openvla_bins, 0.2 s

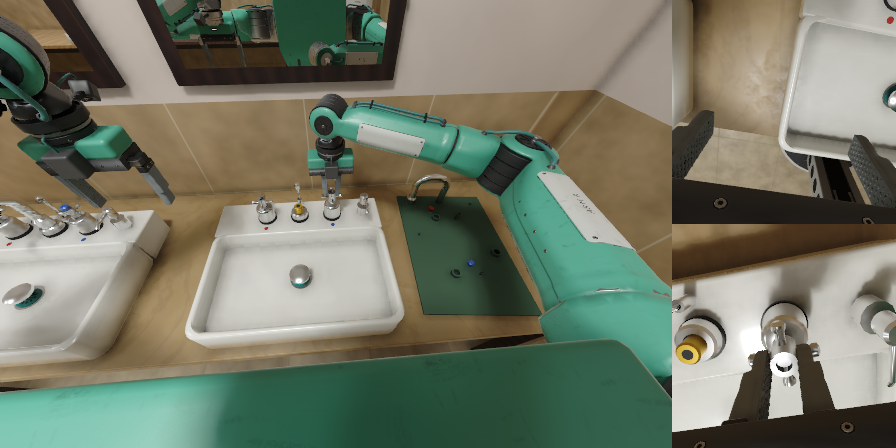R -13 -94 634, 0 64 77, 100 -6 5, 21. L -361 -46 397, -1 64 77, 100 -5 5, 110. Base. Camera 629, 0 -63 -77

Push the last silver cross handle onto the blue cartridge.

128 131 131 128 128 128 0 128 128 128 128 128 128 255 128 128 128
